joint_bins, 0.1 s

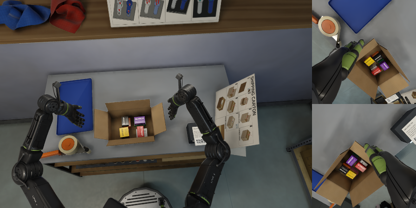R joints 80 39 -52 76 92 -101 125, 565 -174 280, 4 88 -48, 8 -48 -88, 30, tips 55 104 74, 27 144 97, 4 154 102, -18 145 97, -40 122 85. L joints 86 38 -58 73 96 -100 126, 567 160 308, 3 -88 -47, -8 -47 88, 29, tips 56 -104 74, 27 -143 97, 4 -153 102, -18 -145 97, -40 -124 85. Torso joints 458. Base. Camera 122 -101 1237, 44 -6 -90, -12 -99 1

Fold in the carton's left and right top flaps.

122 129 128 133 126 133 130 79 128 128 128 128 128 128 128 128 128 128 128 128 128 128 128 120 128 127 133 124 136 129 78 128 128 128 128 128 128 128 128 128 128 128 128 128 128 128 128 128 128 128
